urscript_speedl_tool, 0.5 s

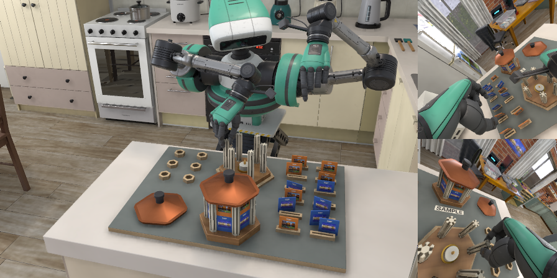R 35 595 1092, -5 100 2, -76 -3 -65, 3, tips 16 34 123, 16 60 125, 6 45 63, -10 43 56, -22 42 51. L 263 429 1071, 2 100 0, 32 -1 95, 29, tips 15 -16 124, 15 -77 126, 6 -43 74, -10 -40 66, -22 -39 60. Base. Camera 718, -1 47 88, 100 3 0

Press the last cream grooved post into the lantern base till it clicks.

speedl(in_tool([-0.001, 0.002, -0.049, 0.02, 0.03, 0.00]), a=5) # right
rq_move(228) # right
set_thumb([-0.003, -0.046, 0.014]) # right
set_index([-0.007, 0.050, 0.016]) # right
set_middle([0.000, 0.000, 0.002]) # right
set_ring([0.000, -0.001, 0.002]) # right
set_little([0.000, 0.000, 0.000]) # right
speedl(in_tool([0.000, 0.000, 0.000, 0.00, 0.00, 0.00]), a=5) # left
rq_move(177) # left
set_thumb([0.000, 0.000, 0.000]) # left
set_index([0.000, 0.000, 0.000]) # left
set_middle([0.000, 0.000, 0.000]) # left
set_ring([0.000, 0.000, 0.000]) # left
set_little([0.000, 0.000, 0.000]) # left
set_base([0.000, 0.000, 0.000])
